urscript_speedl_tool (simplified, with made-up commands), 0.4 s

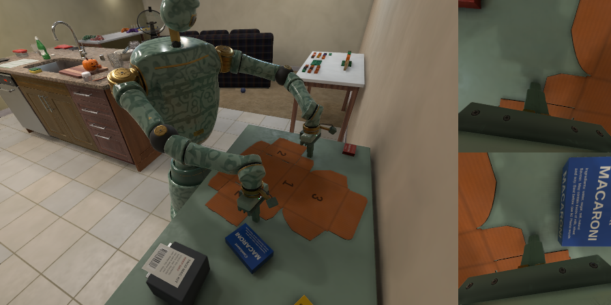R 61 625 453, 10 99 -9, -64 -1 -77, 0. L 343 625 790, 10 99 -9, -65 -1 -76, 0. Base. Camera 638, -3 60 80, 100 5 0

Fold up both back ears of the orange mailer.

right: speedl(in_tool([0.007, -0.028, -0.026, 0.00, 0.00, 0.00]), a=5)
right: rq_move(255)
left: speedl(in_tool([0.003, 0.025, -0.025, 0.00, 0.00, 0.00]), a=5)
left: rq_move(255)
set_base([0.000, 0.000, 0.000])
